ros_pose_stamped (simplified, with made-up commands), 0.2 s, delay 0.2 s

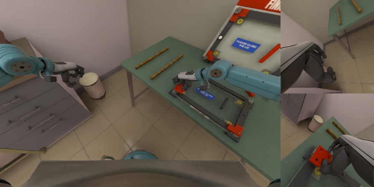R 528 -243 44, 0 2 -100, 73 69 1, 15, tips 16 26 107, 18 66 108, 6 45 62. L 493 320 138, 1 0 -100, -95 31 -1, 22, tips 17 -22 106, 17 -73 108, 6 -44 74. Base. Head 0 55. Camera 160 0 501, 57 0 -82, 0 -100 0
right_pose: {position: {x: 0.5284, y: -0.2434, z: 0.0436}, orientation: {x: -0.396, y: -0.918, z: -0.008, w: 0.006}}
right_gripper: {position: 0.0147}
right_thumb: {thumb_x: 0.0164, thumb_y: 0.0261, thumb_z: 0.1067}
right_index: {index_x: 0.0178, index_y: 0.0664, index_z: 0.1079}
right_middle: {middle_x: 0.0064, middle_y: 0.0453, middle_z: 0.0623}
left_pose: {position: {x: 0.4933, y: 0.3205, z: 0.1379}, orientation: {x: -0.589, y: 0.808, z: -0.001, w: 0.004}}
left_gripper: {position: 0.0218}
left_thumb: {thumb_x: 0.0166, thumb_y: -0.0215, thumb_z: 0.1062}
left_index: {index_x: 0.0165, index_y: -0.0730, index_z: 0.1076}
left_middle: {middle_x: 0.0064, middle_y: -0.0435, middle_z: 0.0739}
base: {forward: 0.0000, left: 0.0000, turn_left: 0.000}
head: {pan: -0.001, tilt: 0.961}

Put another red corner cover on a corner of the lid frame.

right_pose: {position: {x: 0.5287, y: -0.2430, z: 0.0337}, orientation: {x: -0.399, y: -0.917, z: -0.010, w: 0.006}}
right_gripper: {position: 0.0000}
right_thumb: {thumb_x: 0.0171, thumb_y: 0.0338, thumb_z: 0.1033}
right_index: {index_x: 0.0193, index_y: 0.0562, index_z: 0.1037}
right_middle: {middle_x: 0.0064, middle_y: 0.0453, middle_z: 0.0622}
left_gripper: {position: 0.0223}
left_thumb: {thumb_x: 0.0168, thumb_y: -0.0213, thumb_z: 0.1062}
left_index: {index_x: 0.0164, index_y: -0.0730, index_z: 0.1075}
left_middle: {middle_x: 0.0064, middle_y: -0.0435, middle_z: 0.0738}
head: {pan: 0.001, tilt: 0.961}
